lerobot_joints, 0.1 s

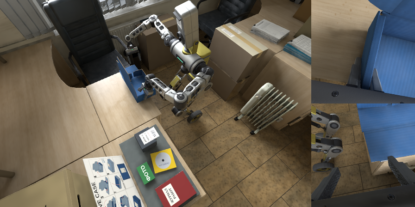R joints 40 99 -57 98 138 -71 -104, 333 -402 774, 10 65 -76, 99 -3 11, 96. L joints 91 20 -95 103 71 -83 -97, 463 24 772, 33 -1 -94, -2 -100 0, 9. Torso joints 233. Base. Camera 715 689 1806, -25 -47 -85, -86 52 -4
{"right_j1.pos": 39.9, "right_j2.pos": 99.3, "right_j3.pos": -57.1, "right_j4.pos": 98.3, "right_j5.pos": 137.9, "right_j6.pos": -70.9, "right_j7.pos": -104.4, "right_grip.pos": 88, "left_j1.pos": 91.2, "left_j2.pos": 20.5, "left_j3.pos": -94.7, "left_j4.pos": 102.8, "left_j5.pos": 70.7, "left_j6.pos": -82.9, "left_j7.pos": -97.1, "left_grip.pos": 8, "t1.pos": 232.9, "forward.pos": 0.0, "left.pos": 0.0, "turn_left.pos": 0.0}

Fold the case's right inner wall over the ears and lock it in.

{"right_j1.pos": 38.8, "right_j2.pos": 100.5, "right_j3.pos": -62.0, "right_j4.pos": 92.8, "right_j5.pos": 145.4, "right_j6.pos": -73.7, "right_j7.pos": -114.7, "right_grip.pos": 88, "left_j1.pos": 90.9, "left_j2.pos": 20.4, "left_j3.pos": -95.2, "left_j4.pos": 103.0, "left_j5.pos": 69.8, "left_j6.pos": -82.6, "left_j7.pos": -96.7, "left_grip.pos": 6, "t1.pos": 232.7, "forward.pos": 0.0, "left.pos": -0.1, "turn_left.pos": 0.0}
